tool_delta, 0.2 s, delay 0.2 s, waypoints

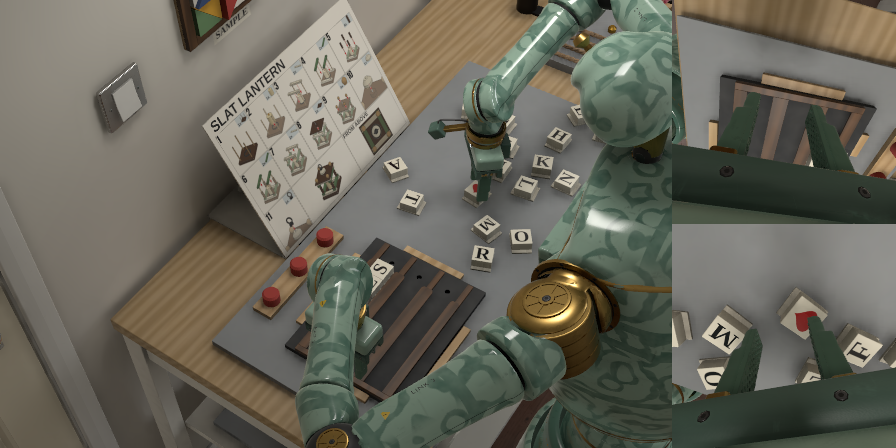R 191 1385 1252, -2 100 -1, -10 1 99, 44. L -54 1336 846, 0 100 1, -81 0 59, 44. Base. Camera 1457, -4 76 64, 100 5 0

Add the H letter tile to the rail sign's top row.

R409566499500498543500 L500500500500500500501 B500500500
